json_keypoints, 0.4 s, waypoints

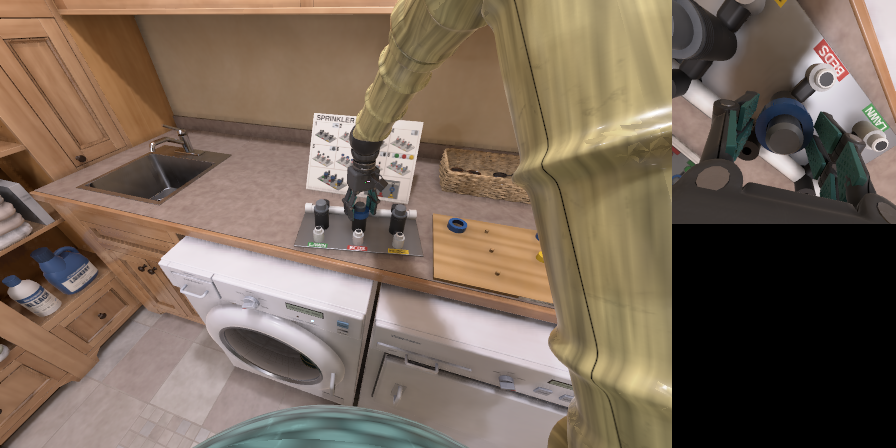R 766 -9 87, 0 0 -100, -48 88 1, 66. Base. Camera 135 8 558, 76 7 -65, 10 -100 0
{"arm": {"points": [766.2, -9.3, 207.3, 786.1, -46.9, 87.0, 745.0, 29.2, 87.5]}, "base": [0.0, 0.0, 0.000]}

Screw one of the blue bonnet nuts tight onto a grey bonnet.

{"arm": {"points": [766.6, -8.0, 206.9, 790.7, -42.7, 86.6, 740.5, 27.4, 87.3]}, "base": [0.1, 0.1, 0.000]}
